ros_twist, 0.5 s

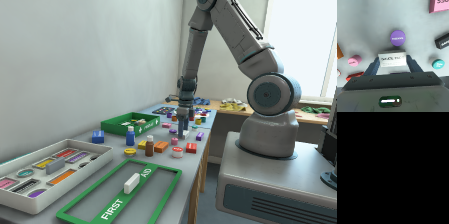R 373 -241 827, -1 0 -100, -1 -100 0, 75. Base. Camera 155 599 1097, 33 -92 -20, -94 -35 6

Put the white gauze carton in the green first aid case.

twist: {linear: {x: 0.109, y: -0.010, z: 0.093}, angular: {x: 0.00, y: 0.00, z: 0.00}}
gripper: {position: 0.073}
cmd_vel: {linear: {x: 0.000, y: 0.000}, angular: {z: 0.000}}
